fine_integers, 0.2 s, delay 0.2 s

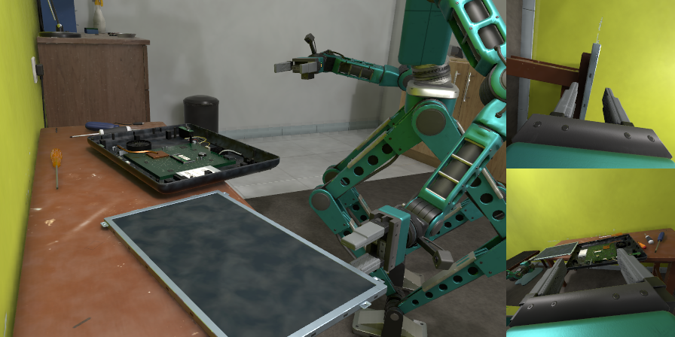R 426 -82 232, 38 92 -7, 92 -39 -7, 94. L 109 636 13, 51 86 -6, 3 5 100, 47. Camera 70 1226 354, 32 -89 -33, -94 -35 4
42557,-8216,23209,-15745,-9748,-14001,9400,10863,63601,1254,5414,19813,18669,4699

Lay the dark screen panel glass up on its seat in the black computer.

42557,-8219,23210,-15744,-9748,-14002,9400,12619,66524,1098,5416,19819,18675,4699
